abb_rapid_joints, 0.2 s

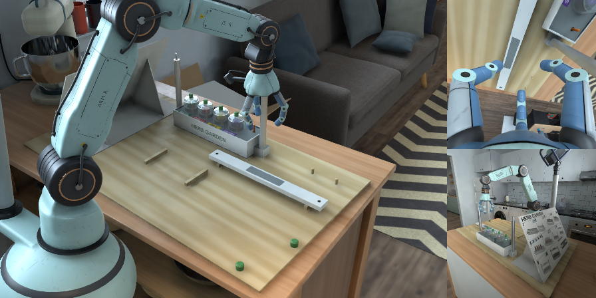R joints 21 17 89 2 64 -11, 477 -188 198, 4 -3 -100, 98 -20 5, 71, tips 0 -43 146, 38 22 146, -38 22 146. Torso joints 280. Base. Camera -557 -840 889, 67 51 -54, 60 -80 0
MoveAbsJ [21.5,17.5,88.6,2.2,64.0,-10.5], vmax, fine, tool0;
g_MoveTo 70.7;
Set_thumb [0.0,-43.1,146.5];
Set_index [38.0,21.7,146.4];
Set_middle [-37.6,21.5,146.4];
Set_torso [280.0];
Set_base [0.0,0.0,0.0];

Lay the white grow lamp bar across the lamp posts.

MoveAbsJ [24.9,21.0,90.6,3.8,60.7,-23.4], vmax, fine, tool0;
g_MoveTo 70.8;
Set_thumb [0.0,-43.3,146.3];
Set_index [38.1,21.8,146.3];
Set_middle [-37.7,21.7,146.3];
Set_base [-0.1,0.1,0.0];
